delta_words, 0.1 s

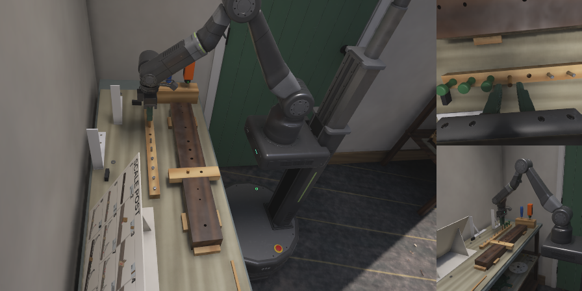R -140 774 923, 0 100 0, 21 0 -98, 26. Base. Camera 871, 12 69 71, 99 -17 0

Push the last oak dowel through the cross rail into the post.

R right 1 down 5 B500500500
